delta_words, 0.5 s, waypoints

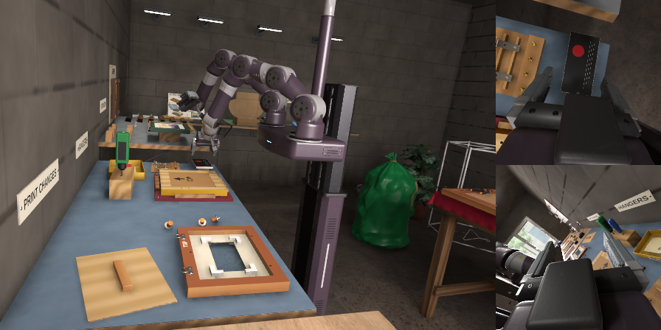R -294 103 1608, -21 -11 -97, -78 62 10, 93. L -181 338 1655, -19 78 60, 95 0 30, 94. Base. Camera 1310, 2 22 97, 100 -10 0

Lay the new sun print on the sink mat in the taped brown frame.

R left 1 near 1 tipaway 0 L down 12 away 13 cw 1 B500500500
